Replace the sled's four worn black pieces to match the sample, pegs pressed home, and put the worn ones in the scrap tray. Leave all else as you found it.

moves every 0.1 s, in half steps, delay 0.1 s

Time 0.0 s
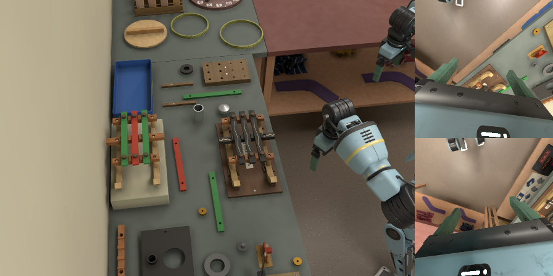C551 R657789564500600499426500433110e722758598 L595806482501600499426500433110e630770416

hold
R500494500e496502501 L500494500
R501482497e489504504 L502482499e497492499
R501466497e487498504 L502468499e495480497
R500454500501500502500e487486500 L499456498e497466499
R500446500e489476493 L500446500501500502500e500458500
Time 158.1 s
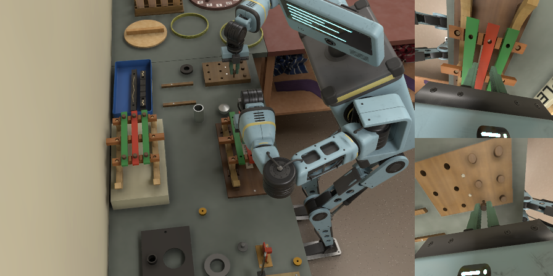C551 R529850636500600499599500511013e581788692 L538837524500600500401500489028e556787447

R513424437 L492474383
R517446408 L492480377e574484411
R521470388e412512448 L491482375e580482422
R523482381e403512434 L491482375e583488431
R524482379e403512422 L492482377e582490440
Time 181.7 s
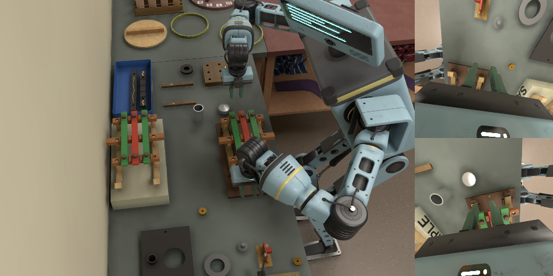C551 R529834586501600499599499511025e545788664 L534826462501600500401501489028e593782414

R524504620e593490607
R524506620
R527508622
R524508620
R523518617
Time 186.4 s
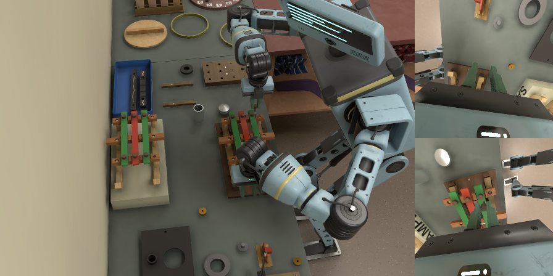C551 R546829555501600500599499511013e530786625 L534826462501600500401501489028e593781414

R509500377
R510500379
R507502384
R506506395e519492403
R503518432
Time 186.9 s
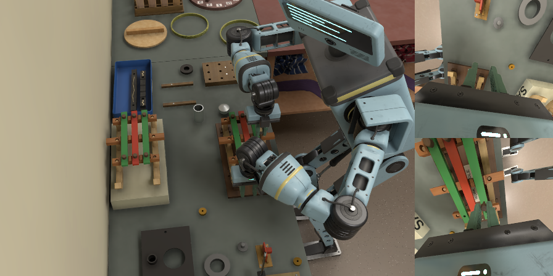C551 R548830522502600501599498511013e532785593 L534826462501600500401501489028e593781414

R501526470
R498518494
R498506501
hold
hold
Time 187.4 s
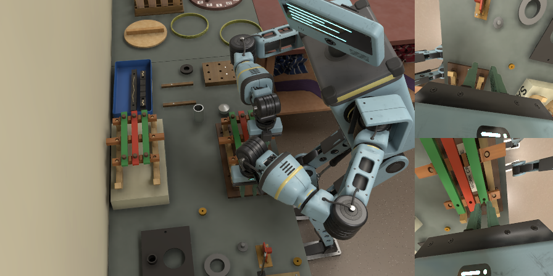C551 R548834515501600500599499511013e533786590 L534826462501600500401501489028e593781414

hold
hold
R500510500
R500520500
R500522500
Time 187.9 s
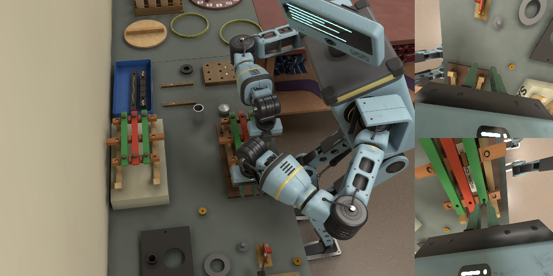C551 R548835515501600500599499511013e533787590 L534826462501600500401501489028e593781414

R500520500
R500518500
R501518502
R500522500
R500524500
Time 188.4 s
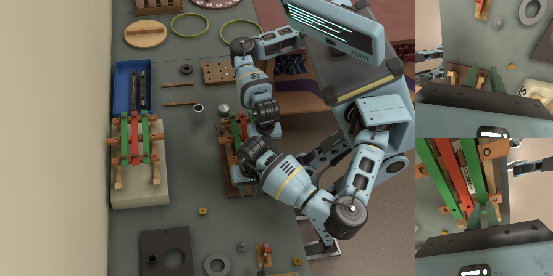C551 R548841515501600500599499511013e533790590 L534826462501600500401501489028e593781414

R500524500
R498526501
R498518501
hold
hold
R498508501
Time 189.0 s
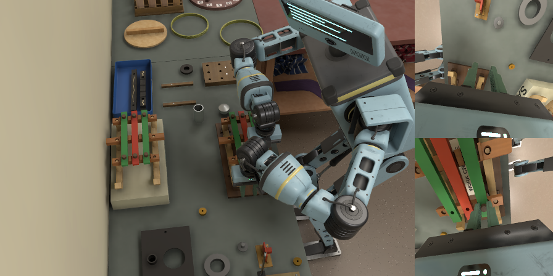C551 R548843515501600500599499511013e534791590 L534826462501600500401501489028e593781414

R498502501500500500512
hold
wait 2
R502498499
hold
hold
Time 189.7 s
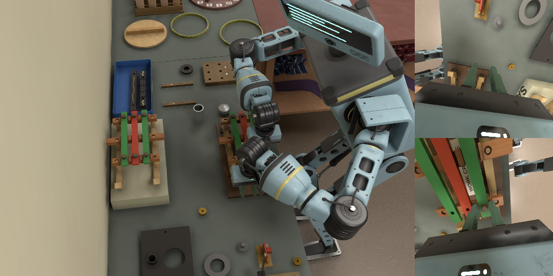C551 R548843515501600500599499511025e534791590 L534826462501600500401501489028e593781414

hold
R500482500
R501464508
R497464543
R491476583e479484578
R489488611
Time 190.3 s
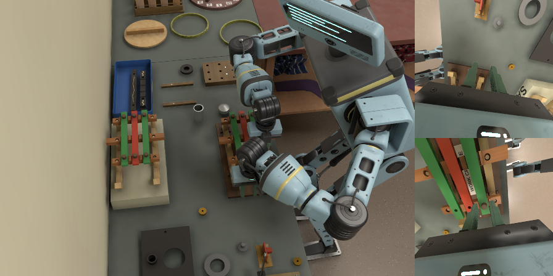C551 R548837522501600500599499511025e531788599 L534826462501600500401501489028e593782414

R489496623
R490500627
R491500629
R491500629
R489502630e535494634
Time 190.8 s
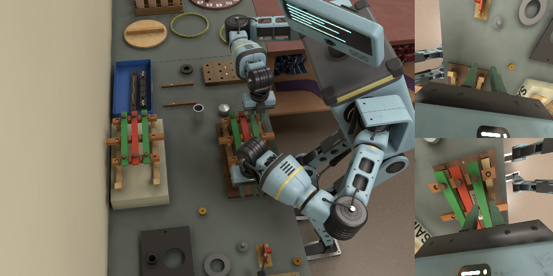C551 R545835556501600499599500511025e532789634 L534826462501600500401501489028e593782414

R489502630
R489500628
R490502627
R490500627
R486500626
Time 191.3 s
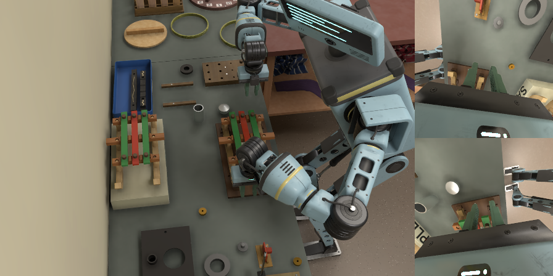C551 R543835591501600499599499512025e550788671 L534826462501600500401501489028e593781414

R484500627
R489500628
R495500628
R495500628
R493500628
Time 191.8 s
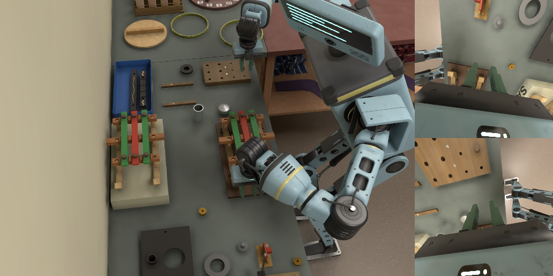C551 R540835623501600499599500511025e576785690 L534826462501600500401501489028e593781414

R490504627
R490512621
R491544597
R495572569
R497568537
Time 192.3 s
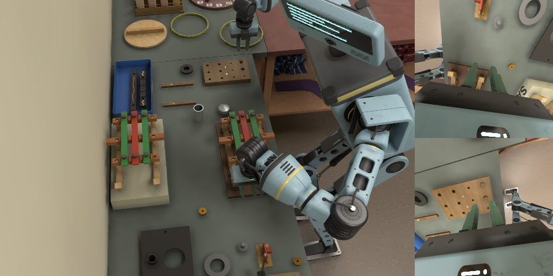C551 R538842657500600499599500511025e602779698 L534826462501600500401501489028e593781414

R497548511
R499526498
R499508498
hold
hold
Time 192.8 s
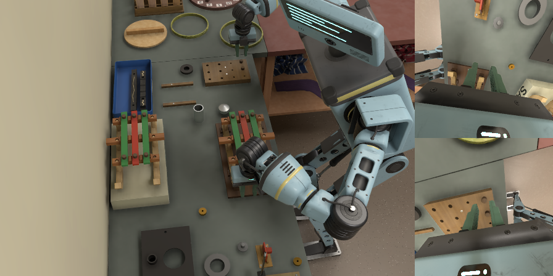C551 R537851660500600500599500511025e602780698 L534826462501600500401501489028e593781414

hold
R500510500
R502522499
R500532500
R500534500
R500530500
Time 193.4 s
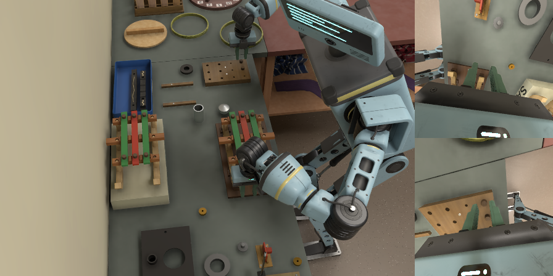C551 R538856660500600500599500511025e601781698 L534826462501600500401501489028e593781414

R500522500
R500512500
R500504500500500500475
hold
hold
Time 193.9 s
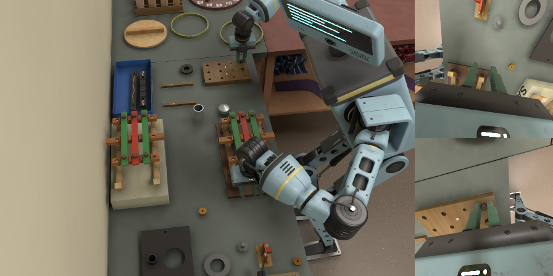C551 R538860660500600500599500511013e600781698 L534826462501600500401501489028e593781414

hold
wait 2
R500482500
R500460500
R500434500
R499414498
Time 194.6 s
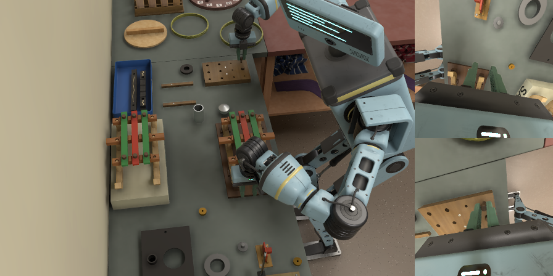C551 R537852660500600500599500511013e602780698 L534826462501600500401501489028e593781414

R500396485
R498392467
R496422430
R495460392
R491486373
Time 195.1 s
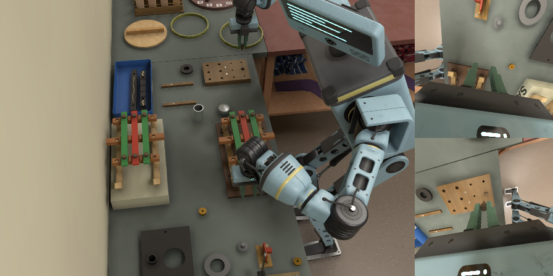C551 R537829645500600500599500511013e593781697 L534826462501600500401501489028e593781414

R491498368e382524460
R494502370
R494500372
R492500370
R492500370500502500500
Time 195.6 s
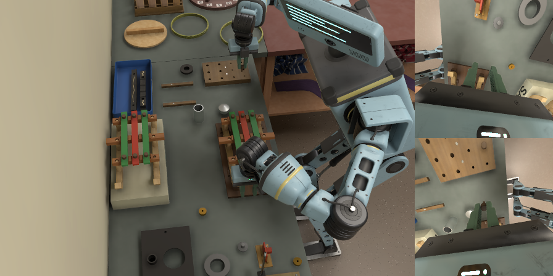C551 R535829613501600500599499512013e567786685 L534826462501600500401501489028e593782414

R494500370
R494500370e410506390
R494500372e424500382
R494500372e435486384
R494502370e447474381
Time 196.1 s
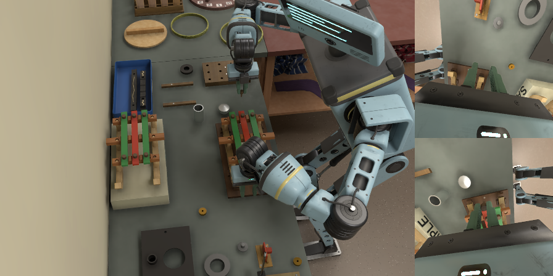C551 R533829574501600501599499511013e536788648 L534826462501600500401501489028e593781414

R494502370e459482379
R493500372e471490377
R493500372
R494500370
R494500370
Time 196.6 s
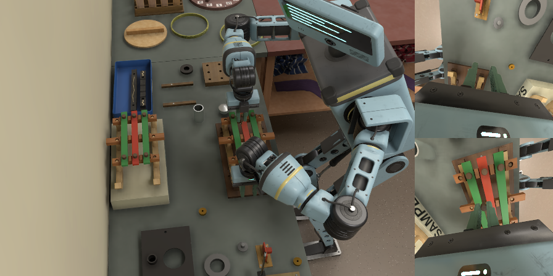C551 R531829538501600501599499510013e529785613 L534826462501600500401501489028e593781414

R494502376
R493504387
R493516425e518498431
R495528466
R497520490
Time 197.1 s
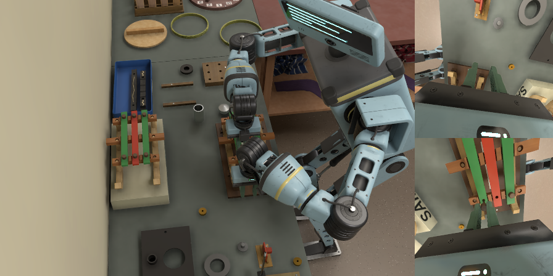C551 R530833513501600501599499511013e533785589 L534826462501600500401501489028e593781414

hold
R498500501
hold
hold
hold
R500510500
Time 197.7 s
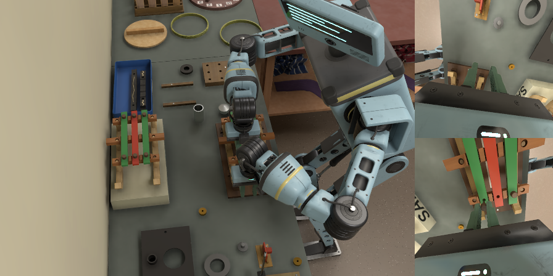C551 R529834513501600500599499511013e533785589 L534826462501600500401501489028e593781414

R499518498
R499522498
R500520500
R500520500
R498518501
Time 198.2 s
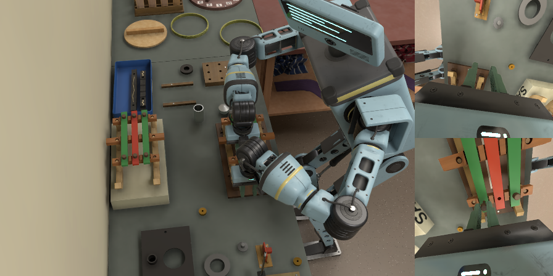C551 R529838513501600500599499511013e534788589 L534826462501600500401501489028e593781414

R498522501
R498524501
R498526501
R498528501
R499524503
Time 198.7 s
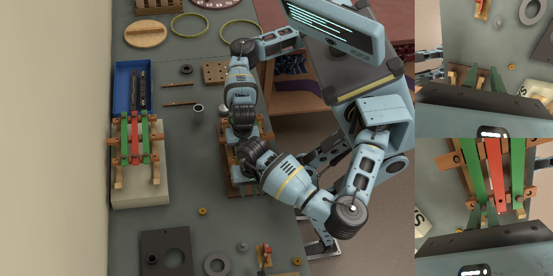C551 R529842513501600500599499511014e534790589 L534826462501600500401501489028e593781414

R499518503
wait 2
R499508503
R499502503502500499510
R499500503502500499507
hold
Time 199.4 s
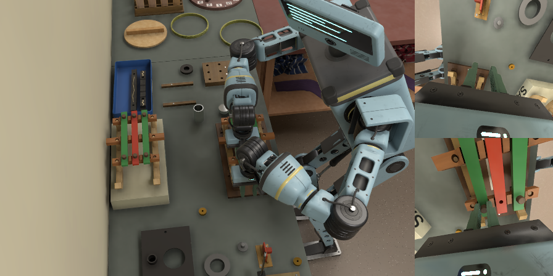C551 R529843513501600500599499511023e534791589 L534826462501600500401501489028e593781414

hold
R500496500
R500476500
R500458500
R502468499
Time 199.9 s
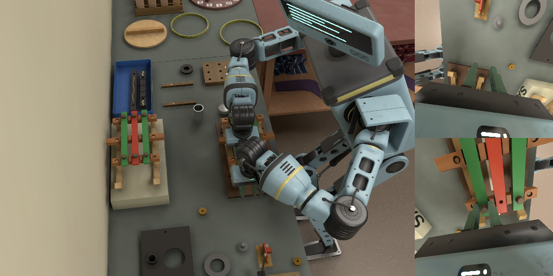C551 R529839513501600500599499511020e534788589 L534826462501600500401501489028e593781414

R500490500500500500480
hold
hold
hold
R500502500
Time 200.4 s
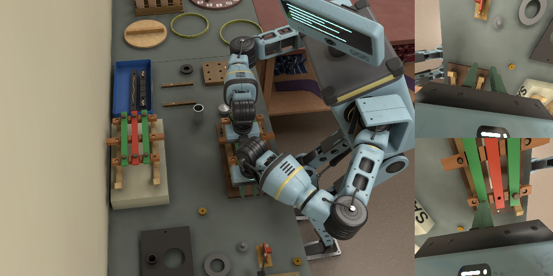C551 R529836513501600500599499511000e534788589 L534826462501600500401501489028e593781414

R500508500
R500514500e500502500
R500518500e500502500
R500520500
R500528500
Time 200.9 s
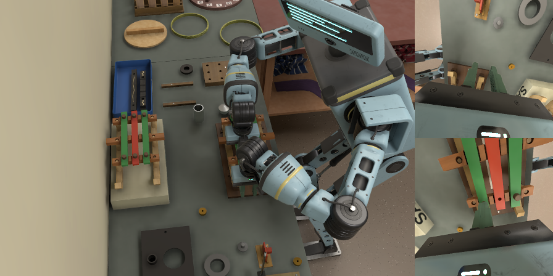C551 R529838513501600500599499511000e534788589 L534826462501600500401501489028e593781414

R500532500
hold
hold
R499506498
R501488502
R501468516
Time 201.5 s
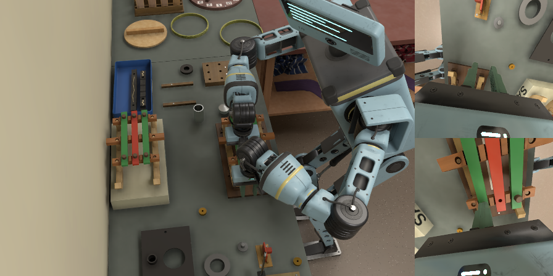C551 R529840513501600500599499511000e533788589 L534826462501600500401501489028e593781414

R503454541500500500525
R506470578
R506492609e480500609
R507504626e487504628
R509504627e497506627
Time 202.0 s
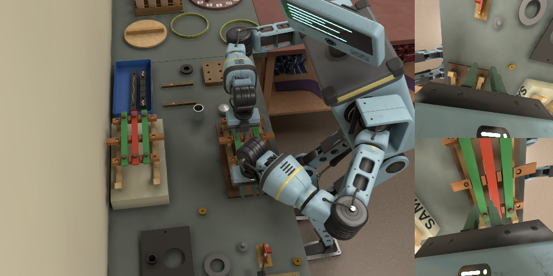C551 R530833533500600500599500511025e529786612 L534826462501600500401501489028e593781414

R511504625e507508628
R509502625e518506622
R507502628e530506625
R507504628e540502626
R509506625e552498622
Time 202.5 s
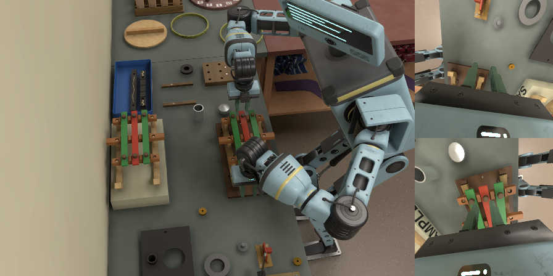C551 R533833567500600500599500511025e536788647 L534826462501600500401501489028e593781414

R509504625
R509502625
R509504625
R509504625
R509502625
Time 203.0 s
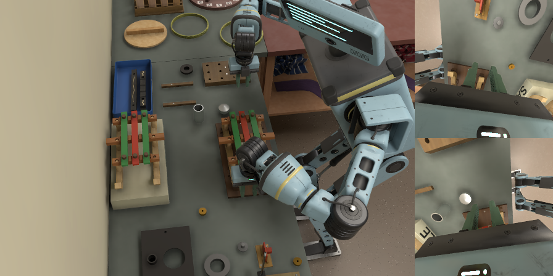C551 R535834602501600500599499511025e558787678 L534826462501600500401501489028e593781414

R507502626500500500500
R507504626
R509506625
R509516619
R507546594
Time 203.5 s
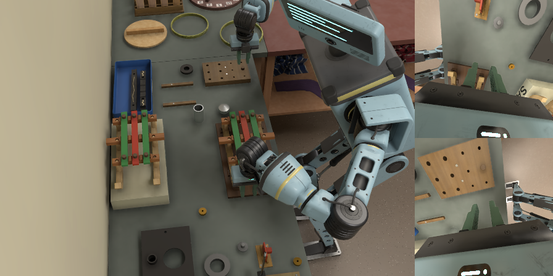C551 R538836637500600499599500511025e590782696 L534826462501600500401501489028e593781414

R504572566
R500570534
R499550511
R500524500
hold
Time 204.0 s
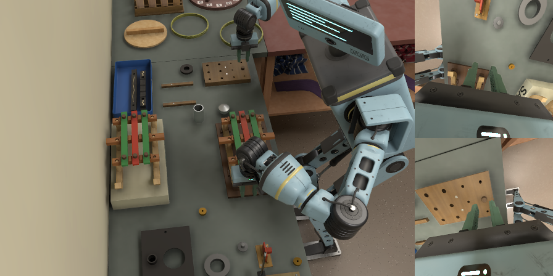C551 R539851649500600500599500511025e596782697 L534826462501600500401501489028e593781414

hold
hold
hold
R499512498
R501524497
R500530500
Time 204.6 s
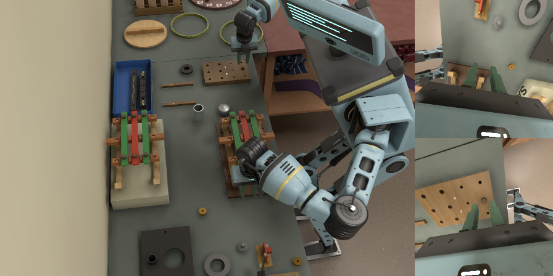C551 R539853649500600500599500511025e596782697 L534826462501600500401501489028e593781414

R500532500
R500530500
R500522500
R500512500
R500504500500500500475
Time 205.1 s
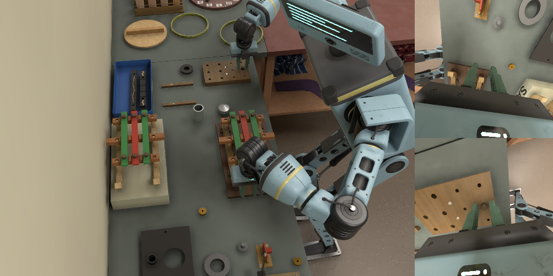C551 R539860649500600500599500511025e594784697 L534826462501600500401501489028e593781414

hold
hold
hold
hold
hold
R500482500
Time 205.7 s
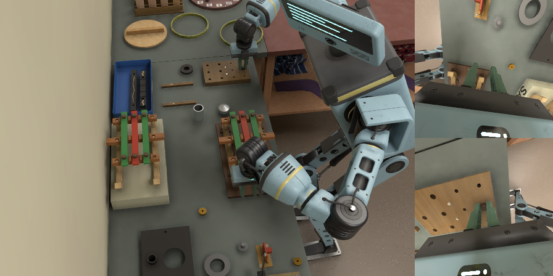C551 R539860649500600500599500511013e594784697 L534826462501600500401501489028e593781414

R500460500
R500434500
R499412496
R499394484
R502392466499500498500
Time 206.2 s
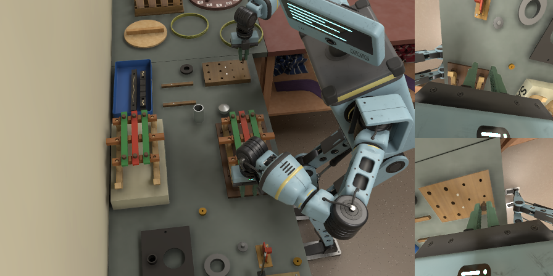C551 R539840647500600500599500511013e597781697 L534826462501600500401501489028e593781414

R501424426
R500462389e401510473
R499486372
R499494366
R501502365
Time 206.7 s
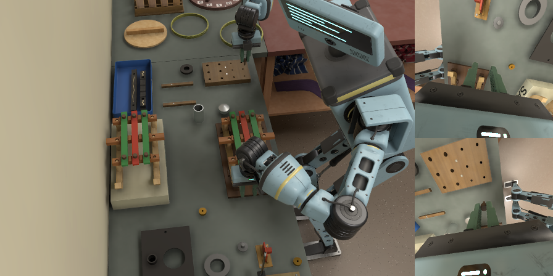C551 R539829619501600500599499511013e570783687 L534826462501600500401501489028e593781414

R500502370
R500502370e390506399
R502502369e400500385
R501500367e412502377
R500500368e426502375
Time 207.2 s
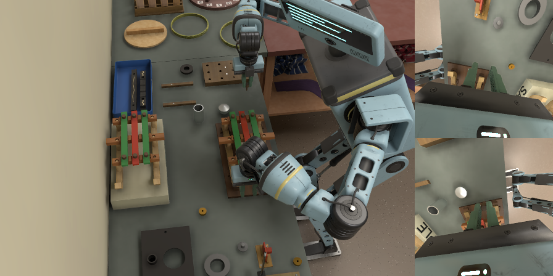C551 R539829582501600500599499511013e541785658 L534826462501600500401501489028e593781414

R500500370e440500372
R500500370e454498370
R502500369
R502500369
R500500370
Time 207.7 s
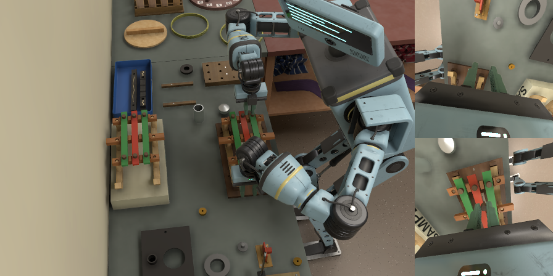C551 R539829546502600500599498511013e529785621 L534826462501600500401501489028e593781414

R498500370
R499500374
R499504385e520490391
R499518425
R499528465 L500500500
